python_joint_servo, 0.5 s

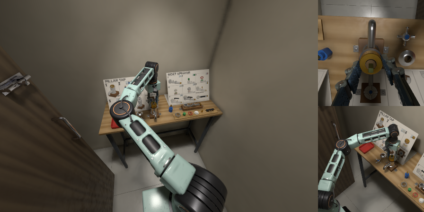R joints -39 82 -98 72 -95 -100 128, 634 33 139, 0 0 -100, -30 95 0, 47. Torso joints 369. Base. Camera 2 118 673, 73 -15 -67, -20 -98 0
arm.servo_j([-0.679, 1.437, -1.707, 1.258, -1.656, -1.738, 2.239])
arm.gripper.move(0.047)
torso.move(0.369)
base.move(0.000, 0.000, 0.000)

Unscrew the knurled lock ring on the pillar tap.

arm.servo_j([-0.678, 1.405, -1.663, 1.254, -1.695, -1.711, 1.154])
arm.gripper.move(0.038)
